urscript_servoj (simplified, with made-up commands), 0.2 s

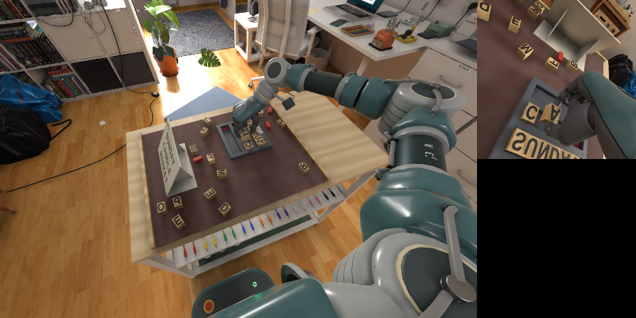R joints 83 58 -92 84 122 -66 -71, 538 -217 69, 0 1 -100, 4 100 1, 14, tips 15 27 124, 15 67 125, 7 45 63, -10 41 56, -22 42 51. Torso joints 579. Base. Camera 122 -31 550, 54 -21 -81, -36 -93 0
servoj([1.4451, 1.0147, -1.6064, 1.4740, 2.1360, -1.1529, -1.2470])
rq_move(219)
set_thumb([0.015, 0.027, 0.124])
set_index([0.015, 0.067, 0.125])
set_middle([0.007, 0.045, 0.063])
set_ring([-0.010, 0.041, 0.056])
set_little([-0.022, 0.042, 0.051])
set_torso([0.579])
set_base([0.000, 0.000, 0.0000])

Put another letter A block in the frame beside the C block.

servoj([1.4417, 1.0060, -1.6035, 1.4513, 2.1414, -1.1862, -1.2865])
rq_move(255)
set_thumb([0.016, 0.041, 0.121])
set_index([0.017, 0.053, 0.121])
set_middle([0.007, 0.046, 0.062])
set_ring([-0.010, 0.042, 0.056])
set_base([0.000, 0.000, 0.0001])
